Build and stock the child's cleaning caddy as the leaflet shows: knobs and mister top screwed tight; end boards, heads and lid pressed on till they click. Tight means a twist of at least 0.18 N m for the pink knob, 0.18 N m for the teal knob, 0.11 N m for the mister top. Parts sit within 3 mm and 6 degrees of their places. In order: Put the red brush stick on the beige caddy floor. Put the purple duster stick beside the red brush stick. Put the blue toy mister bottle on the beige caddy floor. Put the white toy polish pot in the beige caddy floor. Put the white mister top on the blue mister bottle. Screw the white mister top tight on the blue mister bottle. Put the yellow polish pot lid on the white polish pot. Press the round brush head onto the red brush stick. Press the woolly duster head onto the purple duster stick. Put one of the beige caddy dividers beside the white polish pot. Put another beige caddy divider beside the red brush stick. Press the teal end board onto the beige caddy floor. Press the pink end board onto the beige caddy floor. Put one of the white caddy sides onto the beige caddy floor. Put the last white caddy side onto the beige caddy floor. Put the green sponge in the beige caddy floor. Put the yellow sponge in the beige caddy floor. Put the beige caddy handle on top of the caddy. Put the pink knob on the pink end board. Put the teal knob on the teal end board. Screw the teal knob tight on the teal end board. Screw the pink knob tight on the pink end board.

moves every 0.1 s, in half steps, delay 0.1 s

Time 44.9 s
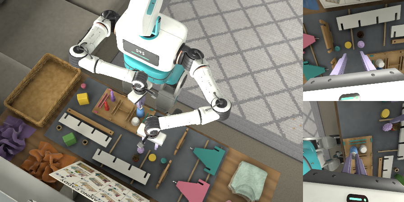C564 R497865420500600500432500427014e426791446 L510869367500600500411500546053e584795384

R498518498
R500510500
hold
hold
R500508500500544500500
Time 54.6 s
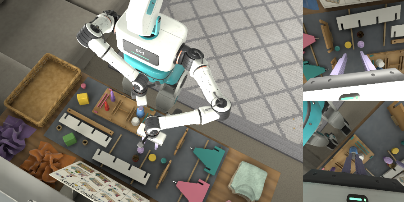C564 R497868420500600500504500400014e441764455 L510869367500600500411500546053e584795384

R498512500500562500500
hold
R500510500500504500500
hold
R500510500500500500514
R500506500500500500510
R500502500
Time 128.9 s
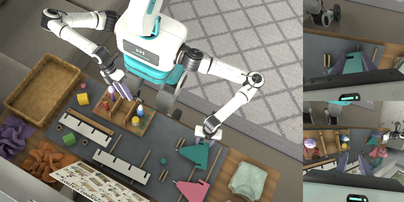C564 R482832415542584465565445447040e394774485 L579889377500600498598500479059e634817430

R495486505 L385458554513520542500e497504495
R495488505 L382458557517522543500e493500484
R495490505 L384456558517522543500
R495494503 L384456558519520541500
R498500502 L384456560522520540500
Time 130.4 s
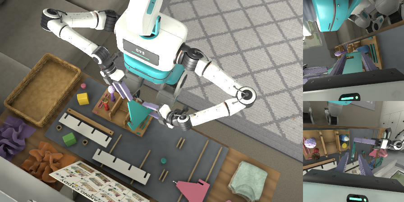C564 R482833415542584465565446447040e394774484 L505862416436555553543584466059e617806403

hold
R510518492
R518534484500498502500
R520540482500496502500 L500500498500500502500
R518536486
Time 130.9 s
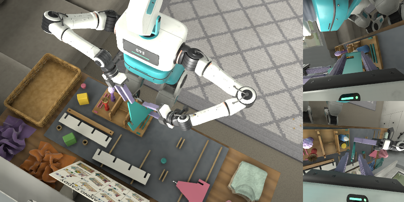C564 R484837412542584466566446448040e396774481 L505862416436555553543584465059e618806403

R517534488
R515532487
R508518492
hold
R500500500
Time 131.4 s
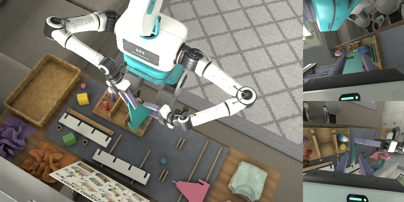C564 R488845409542584466566446448040e399776475 L505862416435555553542584465059e618806404

R500500500500500500460
hold
hold
hold
hold
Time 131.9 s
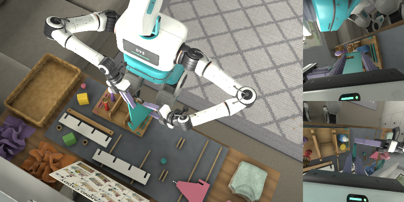C564 R488845409542584466566446448009e399776475 L505862416435555553542584465059e618806404

hold
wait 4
L500500500500500498526
hold
hold
hold
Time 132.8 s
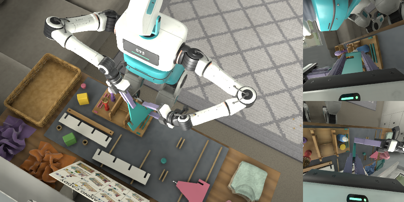C564 R488845410542584466566446448008e398777475 L505862416435555553543584465074e618806404

hold
R500498500500500500500
hold
hold
hold
L520484486
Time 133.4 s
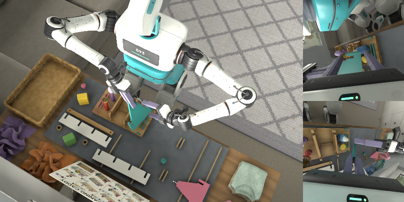C564 R488845410542584466567446448008e399776475 L505862416435555553543583466085e618806404

R502500498502500502500 L538470470
R515502497508496510500 L535476463497500497500
R527506498516492522500 L526494457491502488500
R542520497523488532500 L527514426478502470500
R550534495528484539500 L532528396465500457500
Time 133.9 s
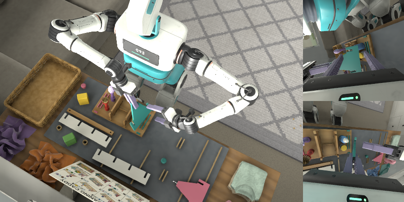C564 R492846409532591476575460447008e406774469 L513859406440563550548578460085e621807407

R550546495528484541500 L536530379458500449500e449448455
R544550498523486536500 L540530372455500445500
R531544499515490526500 L540528370453500444500
R519532498509494516500 L539524374457500447500
R508518500 L534520395463500457500
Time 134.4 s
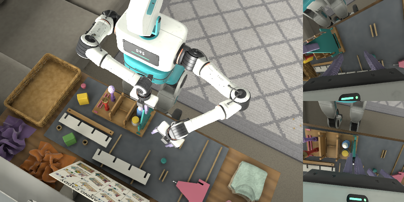C564 R504858408502600500588498453008e438775449 L523866372480596517574526439085e606794395

R502504500500498502500 L524516421471500467500
L514508458484500482500e471498485
Re503494503
R502500498 L502502498498500500500
hold
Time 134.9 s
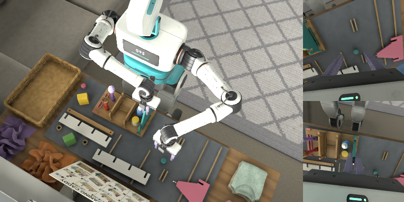C564 R504859408500600500589500454008e442775448 L528869357500600500577500437085e595790390

hold
hold
hold
R496514501
R494526501500502500500
R496528501
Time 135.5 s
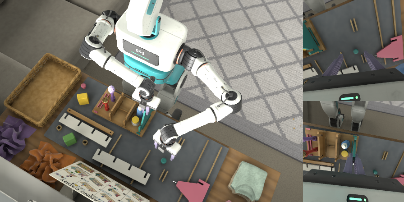C564 R504861408500600500589500454008e442776447 L528869357500600500577500436085e595790390

R500522500
R500514500
hold
hold
hold
R500506500
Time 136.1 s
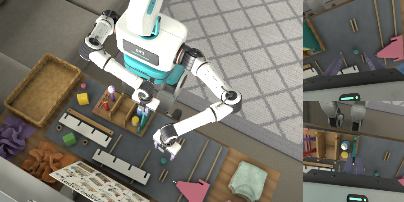C564 R504864408500600500588500453008e442777447 L528869358500600500577500436085e595790390

R500498500
R500490500
R500482500
R500482500
hold
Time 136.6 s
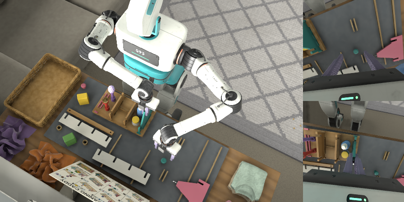C564 R504862408502600500588498453008e441777447 L528869357500600500577500436085e595790390

hold
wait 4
R498502502
R498508502
R500512502
R500512500
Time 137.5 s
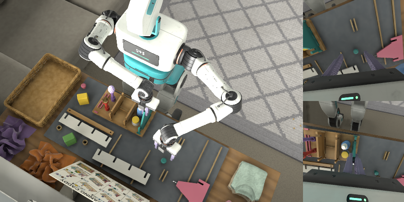C564 R504863408501600500588499453008e442777447 L528869357500600500577500436085e595790390

hold
hold
hold
R498508502500500500516
hold
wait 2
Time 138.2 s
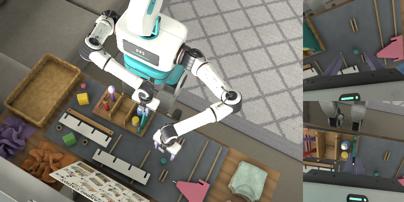C564 R504864408500600500588500453008e442777447 L528869358500600500577500436085e595790390

hold
R500504500
hold
hold
R500474500 L527512481500496500500
R500444500 L556524463500494500500
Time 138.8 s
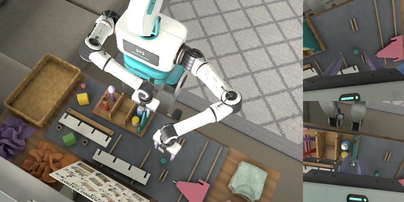C564 R503865408500600500588500453024e442777447 L528869357500600500577500436085e595790390

R494418499 L577530450500492500500
R482404498 L585532441500492500500
R460412495 L592532437500490500500
R440430493 L594530437498490500500
R414456489 L594530437498490498500
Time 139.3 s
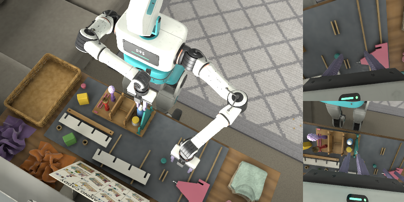C564 R497841408500600500588500453024e438769452 L551878342499600500583501444085e604797393

R391478483 L592528437498490498500
R379504483 L588528440498492500500
R376524484 L578528446498492500500
R379538483 L558526460
R381546483 L537520474498496498500
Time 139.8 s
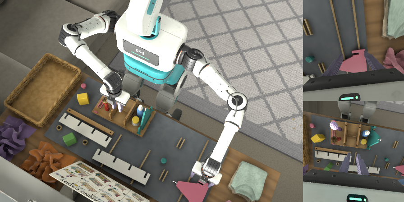C564 R466840403501600500588499453024e419771460 L575886326500600500587500451085e605802393

R383554484e445530526 L518510486
R385558484
R389562485
R392564486 L500500500500500500500
R409560487
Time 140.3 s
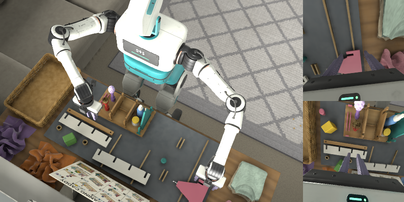C564 R434856399501600501588500453024e404781466 L578888323500600500587499452085e604803392

R431552488
R461542493
R484534498
R496520499
hold
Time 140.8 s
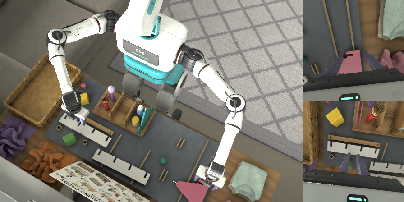C564 R421869397500600501588500453024e399789468 L579888323500600500588500452085e604803392

hold
hold
hold
L498516502
L498530502
L498530502
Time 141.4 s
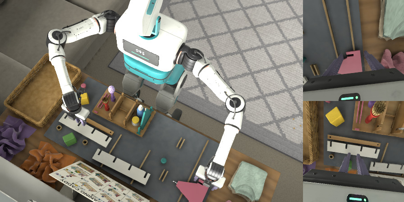C564 R421869397500600500588500453024e398790468 L578890324500600500588500452085e604804392

L498522500
L500512500
hold
hold
L500500500500500502462
hold
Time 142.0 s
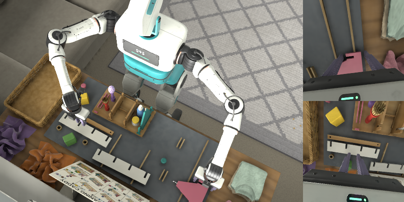C564 R421869397500600500588500453024e399790468 L578894324500600500588500452085e603806391

hold
hold
hold
hold
hold
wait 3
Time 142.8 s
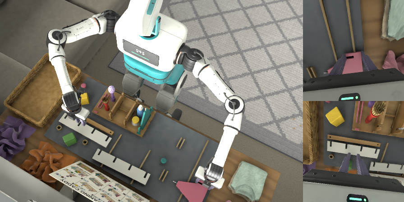C564 R421869397500600500588500453024e399790468 L578894323500600500588500452059e603806392

R517484506501478504516 L488488508503504503500
R537468510504456511500 L473476520506508508500
R548458513503444515500 L446466541509516516500
R550456513503440515500 L420460562515524524500
R552456514503438515500e527462492 L405456575521528525500e503490503
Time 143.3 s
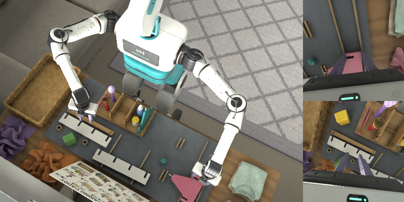C564 R429862399491600501599509485040e402785466 L569889330491599506582510444059e605805393

R553456512500438516500 L400458578523530526500e493488496
R553458510496438516500 L400460580525530526500
R555458510496436516500 L402460580527530525500
R555458509494436515500 L401460582527530525500
R556460507493438513500 L403460583528530523500
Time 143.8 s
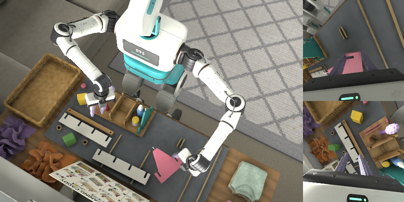C564 R442851402479597491589523538040e408776465 L545878350475592530560538430059e603803391

R558460507491438510500 L405460583530530521500e451500472
R558460507488438509500 L406462581531530517500e439500470
R560460507486438509500 L406462581531530515500e431504470
R560460507486438507500 L408464582531530515500e425512471
R562462508487438505500 L414468579532530513500e416516473
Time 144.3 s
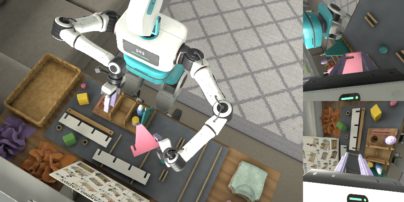C564 R461838404481592465543540581040e410769468 L516867375475572564527569433059e588803384

R564464506487438503500 L422474571530526511500
R564466506485440503500e484498517 L441486552523518507500
R559470509485444501500e482502516 L461498534516512504500
R547478509488456499500 L482502516508506502500
R532494503492470498500
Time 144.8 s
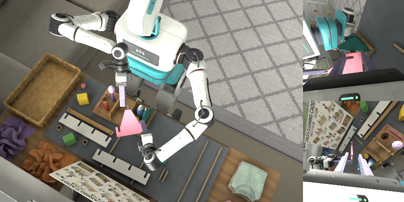C564 R477829407503585448493553585040e407768472 L500862390485554583510584447059e569808379

R520514492498484498500
R508528483
R503520486
R501506496
R500500500498500500500
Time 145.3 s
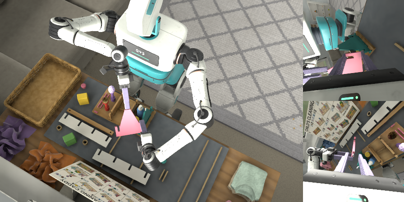C564 R481832404510584447485554583040e406772471 L500863390485554583510584447059e568809379

hold
hold
hold
R503518488
R505536477
R506542475
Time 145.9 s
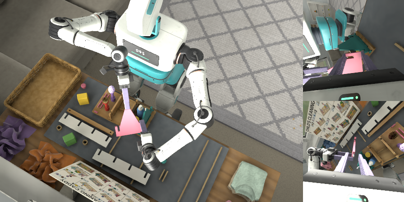C564 R481834403510584446485555582040e406772470 L500862390485554583510584447059e568809379

R503540476
R503536478
R503530478
R503518486
hold
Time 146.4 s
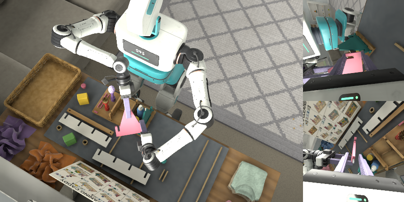C564 R482844397510584446485554583040e408778464 L500863390485554583510584447059e568809379

hold
R500500502500502500460
hold
R500500500
hold
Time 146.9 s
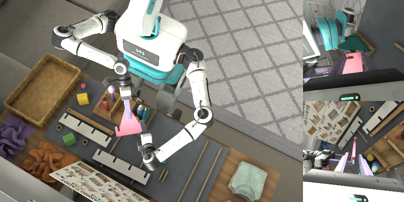C564 R483845396509584446486554583040e408778463 L500863390485554583510584447059e568809379

hold
hold
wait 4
L500500500500500500526
hold
hold
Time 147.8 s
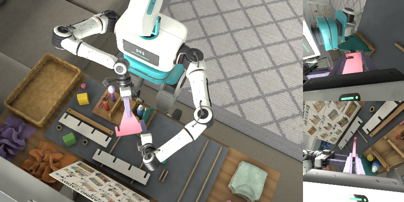C564 R483845396509584446486555583008e408778463 L500863390485554583510584447063e568809379

hold
hold
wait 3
L503484476
R496494501500498500500 L506470454
R476472507506488501500 L500476453494500501500
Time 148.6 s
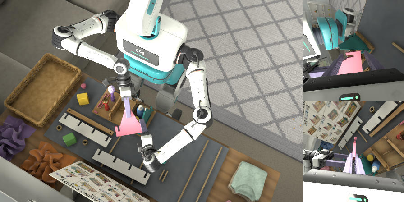C564 R483845396509584447485554583008e408778463 L500860386485554583510584447085e567808379

R453446516512480503500 L487494458484500498500
R435428526518472504500 L465512447463500492500
R424422536523464509500 L444526430445500488500
R419424549524458512500 L432530419435500487500
R420430562526454514500 L429532414429500486500
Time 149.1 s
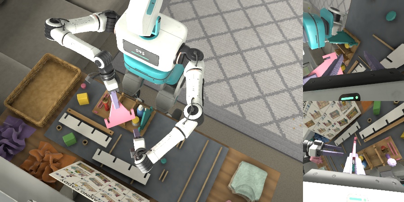C564 R467828403517592464461540583008e399778474 L491862370489578561515562423085e556803379

R425444579527452518500e489486532 L430530410429500488500e439450517
R430462593526448522500e491484531 L434526411431500488500e438460521
R440492599523450526500e485496529 L445518426443500491500
R453526598519456525500e481508529 L457512445456500494500
R469560581516464520500e478520524 L476508470476500497500
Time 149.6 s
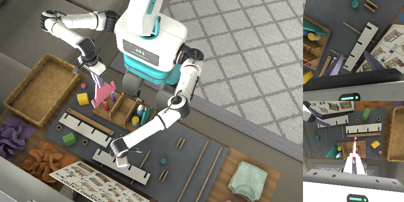C564 R448819427509599491422512561008e394776484 L474868349499600507518507402085e538793384

R480586561511474515500e478530517
R489604541508484510500
R495610523505492505500
R498600510
R499586504
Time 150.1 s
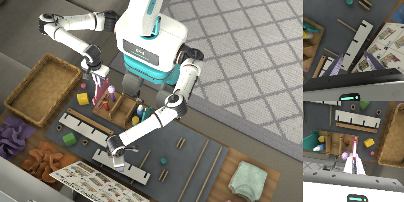C564 R444845440500600500412500547008e388785488 L472869346500600501518501402085e536792385

R500570500e492528498 L500500500
R500552500
R500528500 L500500500
hold
hold
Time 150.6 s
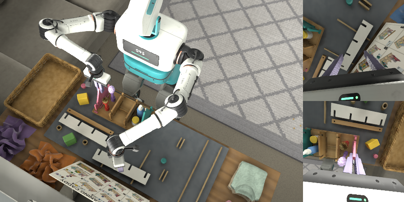C564 R444860440500600500412500547008e386793487 L472869346500600501518501402085e536792385

hold
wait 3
R500514500
R500528502498498502500
R500528502
R500520500500500500500
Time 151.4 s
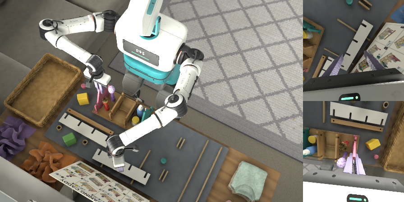C564 R444863440499600499411500546008e386795487 L472869346500600501518501402085e536792385

R500512500
R500512502
hold
hold
R500504502
R500496502
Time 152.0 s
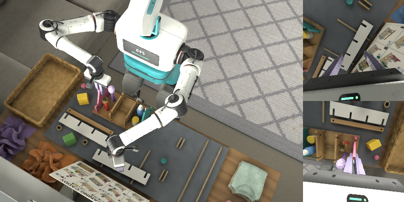C564 R444864440499600499411500546008e385796487 L472869346500600501518501402085e536792385

R500488502
R500482500
R500484498
hold
hold
